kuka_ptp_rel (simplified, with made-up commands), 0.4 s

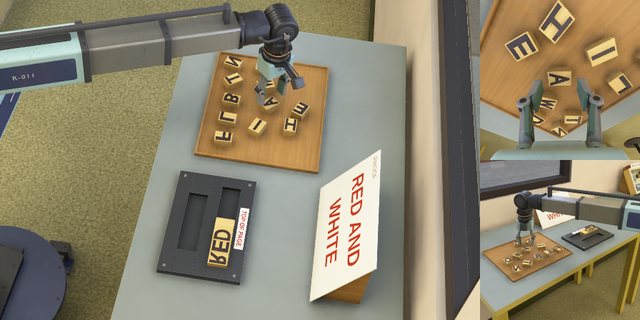R joints -26 88 154 139 0 -88 72, 728 327 61, 0 0 -100, -72 -69 0, 54. Torso joints 640. Camera 770 -988 1439, -5 62 -78, 99 15 6

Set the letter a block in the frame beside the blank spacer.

PTP_REL {A1 -0.05, A2 -0.53, A3 -0.1, A4 0.0, A5 -0.11, A6 0.46, A7 -0.35}
